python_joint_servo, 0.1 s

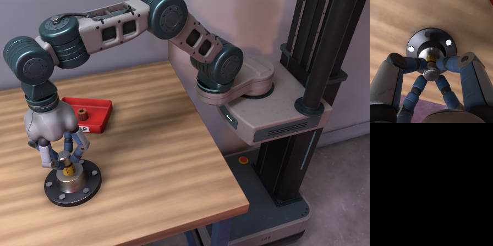R joints -19 -1 36 63 0 81 -136, 663 212 108, 0 0 -100, -91 42 0, 29, tips 0 -24 157, 26 0 157, 0 24 158, -25 0 157. Torso joints 529. Base. Camera 561 798 704, -23 -69 -68, -95 32 0
arm.servo_j([-0.329, -0.012, 0.635, 1.097, -0.004, 1.409, -2.368])
arm.gripper.move(0.029)
arm.move_thumb(0.000, -0.024, 0.157)
arm.move_index(0.026, 0.000, 0.157)
arm.move_middle(0.000, 0.024, 0.158)
arm.move_ring(-0.025, 0.000, 0.157)
torso.move(0.529)
base.move(0.000, 0.000, 0.000)

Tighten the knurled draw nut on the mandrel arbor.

arm.servo_j([-0.331, -0.007, 0.634, 1.100, -0.003, 1.408, -2.343])
arm.gripper.move(0.022)
arm.move_thumb(0.000, -0.021, 0.157)
arm.move_index(0.022, 0.000, 0.157)
arm.move_middle(0.000, 0.021, 0.158)
arm.move_ring(-0.021, 0.000, 0.157)
